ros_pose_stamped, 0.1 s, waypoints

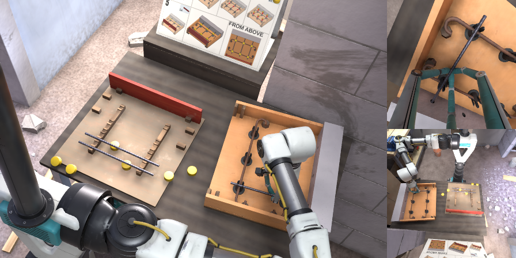R 439 -483 55, 0 -1 -100, 100 7 0, 1, tips 0 -10 199, 5 2 199, -5 2 199. Base. Camera -236 -400 1243, 55 16 -82, 37 -93 6
pose: {position: {x: 0.4392, y: -0.4830, z: 0.0548}, orientation: {x: 0.680, y: 0.733, z: -0.005, w: 0.003}}
gripper: {position: 0.0011}
thumb: {thumb_x: 0.0000, thumb_y: -0.0105, thumb_z: 0.1985}
index: {index_x: 0.0047, index_y: 0.0022, index_z: 0.1992}
middle: {middle_x: -0.0046, middle_y: 0.0025, middle_z: 0.1989}
base: {forward: 0.0000, left: 0.0000, turn_left: 0.000}

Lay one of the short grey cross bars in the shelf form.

pose: {position: {x: 0.4394, y: -0.4829, z: 0.0574}, orientation: {x: 0.680, y: 0.733, z: -0.001, w: -0.002}}
gripper: {position: 0.0120}
thumb: {thumb_x: 0.0000, thumb_y: -0.0150, thumb_z: 0.1995}
index: {index_x: 0.0122, index_y: 0.0067, index_z: 0.1992}
middle: {middle_x: -0.0121, middle_y: 0.0070, middle_z: 0.1994}
base: {forward: 0.0001, left: -0.0005, turn_left: 0.000}
